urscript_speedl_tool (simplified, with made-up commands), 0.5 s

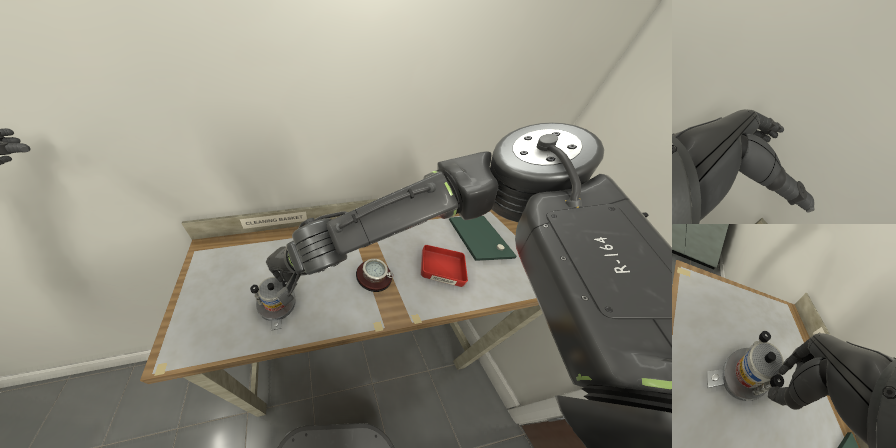R -110 436 270, 0 100 0, -81 0 59, 11, tips 13 23 105, 13 57 105, 6 37 61, -8 33 55, -18 34 48. L -514 152 348, 55 22 81, 83 -3 -56, 81, tips 13 10 103, 18 -89 104, 3 -90 105, -11 -90 102, -24 -88 86. Base. Camera 518, 0 69 72, 100 0 0

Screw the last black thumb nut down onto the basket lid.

right: speedl(in_tool([0.000, 0.000, 0.000, 0.00, 0.00, 0.00]), a=5)
right: rq_move(254)
right: set_thumb([-0.010, 0.024, -0.001])
right: set_index([0.012, -0.023, -0.003])
right: set_middle([0.000, 0.000, 0.000])
right: set_ring([0.000, 0.000, 0.000])
right: set_little([0.000, 0.000, 0.000])
left: speedl(in_tool([0.000, 0.000, 0.000, 0.00, 0.00, 0.00]), a=5)
left: rq_move(0)
left: set_thumb([0.000, 0.000, 0.000])
left: set_index([0.000, 0.000, 0.000])
left: set_middle([0.000, 0.000, 0.000])
left: set_ring([0.000, 0.000, 0.000])
left: set_little([0.000, 0.000, 0.000])
set_base([0.000, 0.000, 0.000])
